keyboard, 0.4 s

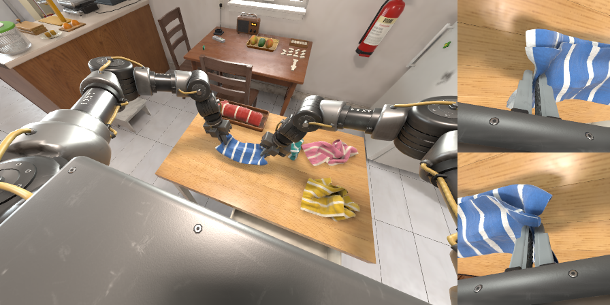R 160 586 363, -27 96 11, 89 29 -35, 5. L -22 585 433, 27 96 -11, 89 -29 -35, 6. Base. Camera 1519, 0 84 54, 100 0 0

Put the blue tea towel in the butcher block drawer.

R> d3 r5 s5 j1 x1 L> d3 r6 s4 x2
